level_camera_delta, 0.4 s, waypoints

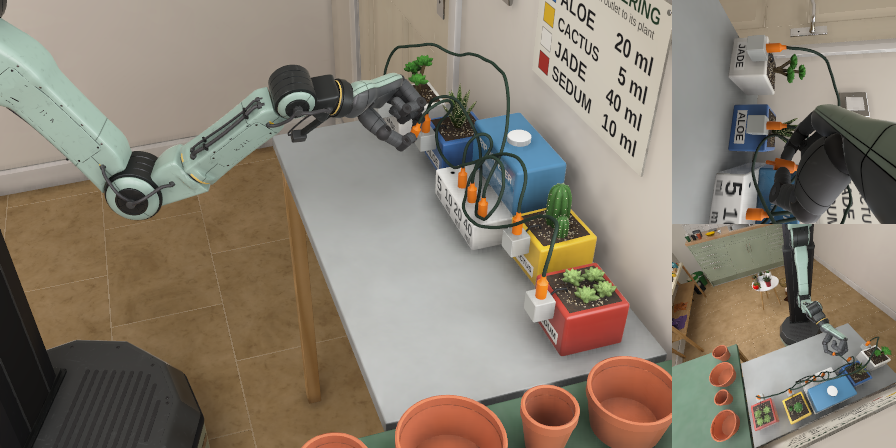R 112 784 1269, 75 61 -23, 43 -19 88, 2, tips 23 39 129, 25 67 130, 8 54 76, -13 52 67. Camera 907, -3 61 79, 100 5 0

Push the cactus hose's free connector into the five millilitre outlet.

R550516478490497484498t503522488i504480487m500500500r500500500
